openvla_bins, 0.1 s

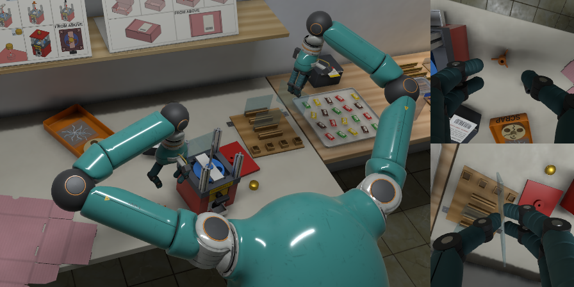R 255 -165 1661, -16 73 66, -60 46 -65, 0, tips 0 -8 145, 12 7 146, -12 7 146. L -127 99 1468, -12 70 71, -84 31 -44, 42, tips 0 30 145, 12 -29 147, -12 -29 147. Base. Camera 1318, 12 -70 -70

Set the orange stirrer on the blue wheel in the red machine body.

128 128 128 128 128 128 0 128 128 128 128 128 128 128 128 128 126 131 133 128 128 128 81 128 126 128 128 130 128 128 130 128 128 128 128
